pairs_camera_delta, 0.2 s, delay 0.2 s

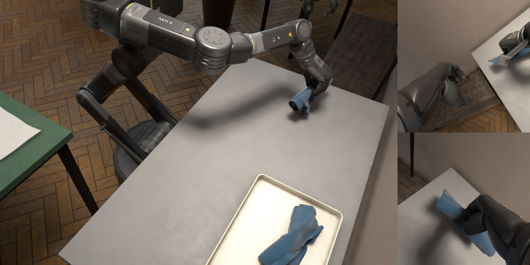R 391 -149 1055, -1 66 75, 89 35 -30, 0, tips 18 38 122, 16 56 125, 2 50 125, -13 48 122, -28 50 109. L 414 -425 1069, -1 66 75, -84 -41 35, 47, tips 15 -15 124, 21 -78 125, 4 -78 125, -13 -78 121, -28 -80 110. Base. Camera 767, 1 -66 -75

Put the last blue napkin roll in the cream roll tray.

R: position x=-48 y=+36 z=-81 rotation rx=+0.6 ry=-0.9 rz=+0.9 grip=-1 thumb thumb_x=+1 thumb_y=+28 thumb_z=-13 index index_x=+4 index_y=-20 index_z=-8 middle middle_x=+2 middle_y=-9 middle_z=-5 ring ring_x=+0 ring_y=-1 ring_z=+0 little little_x=+0 little_y=+0 little_z=+0 | L: position x=+0 y=+0 z=+0 rotation rx=+0.1 ry=+0.0 rz=+0.0 grip=+1 thumb thumb_x=+0 thumb_y=+0 thumb_z=+0 index index_x=+0 index_y=+0 index_z=+0 middle middle_x=+0 middle_y=-1 middle_z=+0 ring ring_x=+0 ring_y=+0 ring_z=+0 little little_x=+0 little_y=+1 little_z=-1 | base forward=+0 left=+0 turn_left=+0.0
